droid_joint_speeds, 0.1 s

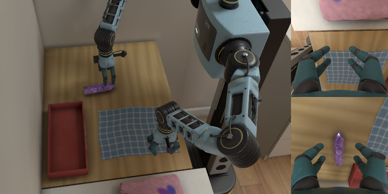R joints 95 32 -126 94 92 -56 -37, 470 -154 100, 0 0 -100, -14 99 0, 76, tips 19 -46 131, 19 46 131, -19 46 131, -19 -46 131. L joints 86 75 -125 135 -120 64 66, 295 254 99, 0 0 -100, 100 -2 0, 45, tips 19 31 131, 19 -31 131, -19 -31 131, -19 31 131. Torso joints 759. Base. Camera 538 926 1230, -15 -63 -76, -98 17 5

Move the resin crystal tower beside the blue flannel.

[-0.11, -0.10, 0.05, -0.27, 0.13, -0.02, -0.20, 0.32, 0.000, 0.000, 0.000, 0.000, 0.000, 0.000, 0.000, 0.000, 0.000, 0.000, 0.000, 0.000, 0.00, -0.14, 0.04, -0.19, 0.16, -0.04, -0.07, 0.60, 0.000, 0.000, 0.000, 0.000, 0.000, 0.000, 0.000, 0.000, 0.000, 0.000, 0.000, 0.000, 0.000, 0.069, 0.006, 0.00]
